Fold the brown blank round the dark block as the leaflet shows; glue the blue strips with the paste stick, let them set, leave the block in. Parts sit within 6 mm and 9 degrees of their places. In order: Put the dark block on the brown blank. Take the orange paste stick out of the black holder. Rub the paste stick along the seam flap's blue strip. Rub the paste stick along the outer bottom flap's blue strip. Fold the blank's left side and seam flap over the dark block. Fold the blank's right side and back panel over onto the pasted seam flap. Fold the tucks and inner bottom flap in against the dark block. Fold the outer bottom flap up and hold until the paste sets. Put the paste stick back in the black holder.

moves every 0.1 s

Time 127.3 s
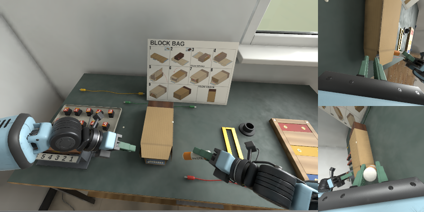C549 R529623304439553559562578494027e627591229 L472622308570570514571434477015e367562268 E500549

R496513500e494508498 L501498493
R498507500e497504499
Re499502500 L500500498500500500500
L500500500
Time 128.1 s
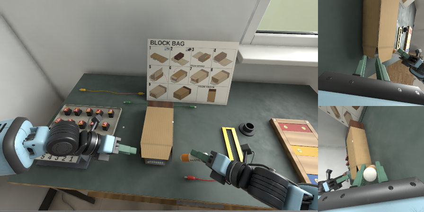C549 R528626304439553559562578494027e625593228 L473621307571569515570433476034e367563267 E500549

R496504500 L507504499
R490504501 L510505498
R485503502 L515505498
R482502503 L518504499
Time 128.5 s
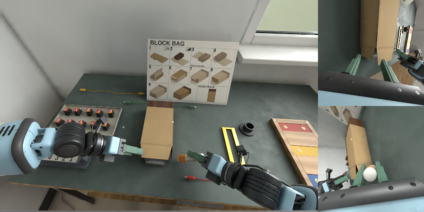C549 R525628304439552559561579494027e622597228 L477623306571569515570433476056e370565269 E500549

R481502505e483516509 L521503500
R480501506e483515511 L521502502
R482500507e484513511 L519501504
R486500506 L515501505
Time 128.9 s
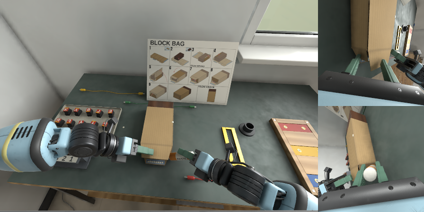C549 R516628307439552559561579494027e615604232 L486624307571569515571433476056e376569275 E500549

R491499505500500501500 L511500505
R494500503 L507500506
L504504504
L501508501
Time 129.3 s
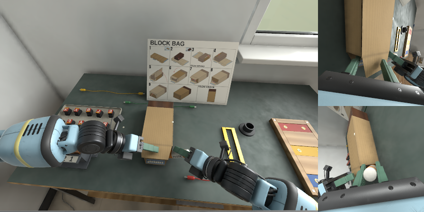C549 R513628308439552559561579494027e612606234 L489625309571569515570433476056e379571277 E500549

L500509500
L500509500
L500509500
L500508500
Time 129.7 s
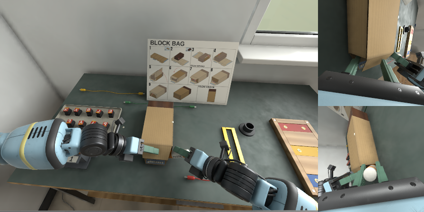C549 R513628308439552559561579494027e612606234 L489629309571569515570433476056e379573277 E500549

L500505500
hold
hold
hold
hold
